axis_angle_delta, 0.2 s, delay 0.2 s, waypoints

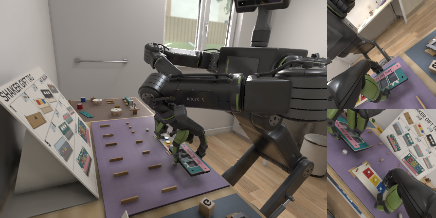R 389 -32 11, 1 -1 -100, 97 26 0, 15, tips 17 26 107, 17 68 108, 7 43 74, -10 40 66, -22 39 60. L 413 167 53, 1 -1 -100, 100 -1 1, 55, tips 15 -11 124, 24 -81 125, 6 -81 125, -10 -43 56, -22 -42 51. Base. Camera 683 568 345, -40 -86 -31, -91 40 5

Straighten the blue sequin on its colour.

right position: 0.1 0.0 -0.5; rotation: -0.31 0.85 0.42 0.2; gripper: 1.1; thumb: 0.0 0.5 0.0; index: 0.0 -0.5 0.0; middle: 0.0 0.1 0.0; ring: 0.0 0.0 0.0; little: 0.1 0.1 -0.1
left position: 0.0 0.1 0.1; rotation: 0.34 0.63 0.70 0.6; gripper: 4.0; thumb: 0.1 -1.9 -0.2; index: -0.1 1.0 -0.1; middle: 0.0 0.8 -0.1; ring: 0.0 0.1 0.0; little: 0.1 0.0 0.1
base: 0.0 -0.1 0.0
